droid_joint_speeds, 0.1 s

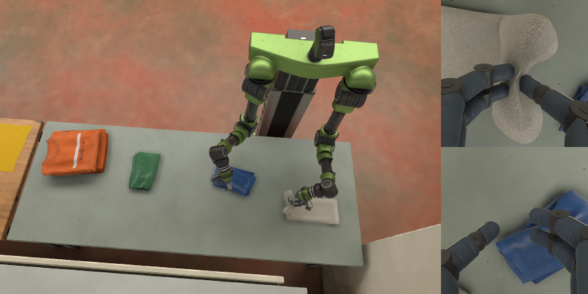R joints 29 -1 129 43 -94 124, 476 -333 980, 25 -1 -97, -74 -64 -19, 29, tips 0 -24 145, 12 23 146, -12 22 146. L joints -4 4 111 55 -90 109, 516 59 928, 18 -30 -94, 6 -95 31, 4, tips 0 11 142, 12 -8 143, -12 -11 144. Torso joints 638. Base. Camera 961 -327 2599, -40 -3 -91, -10 99 2

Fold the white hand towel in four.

[0.00, 0.00, 0.00, 0.00, 0.00, 0.00, 0.76, 0.000, 0.000, 0.000, 0.000, 0.000, 0.000, 0.000, 0.000, 0.000, 0.46, -0.06, 0.06, 0.45, -0.19, -0.15, 1.00, 0.000, 0.000, 0.000, 0.000, 0.000, 0.000, 0.000, 0.000, 0.000, 0.000, 0.000, 0.000, 0.00]
